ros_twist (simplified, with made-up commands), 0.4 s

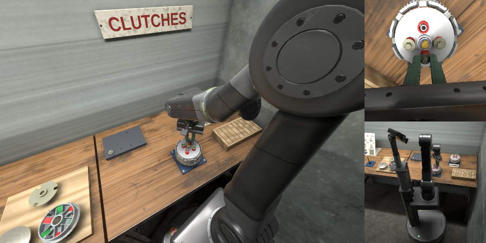R 160 339 969, 0 0 -100, -60 80 0, 16. Base. Head 50 45. Camera -118 64 1476, 46 54 -71, 77 -64 0

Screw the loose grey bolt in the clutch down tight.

twist: {linear: {x: -0.001, y: -0.001, z: 0.001}, angular: {x: 0.00, y: 0.00, z: 0.02}}
gripper: {position: 0.000}
cmd_vel: {linear: {x: 0.000, y: 0.000}, angular: {z: 0.000}}
head: {pan: 0.00, tilt: 0.00}
